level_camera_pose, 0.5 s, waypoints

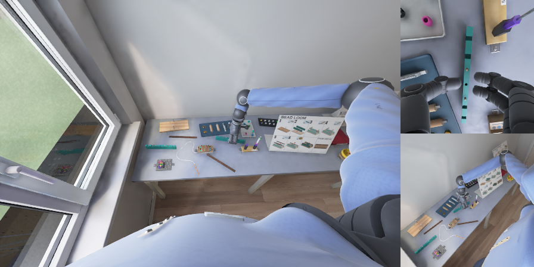R 229 810 574, 0 100 0, -17 0 -99, 23, tips 0 -23 158, 15 22 160, -15 22 160. Camera 849, 0 79 61, 100 0 0
R557703394500600500483500401023t500500500i500500500m500500500

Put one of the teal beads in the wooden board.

R560686399500600501469501405023i500499500m500499500
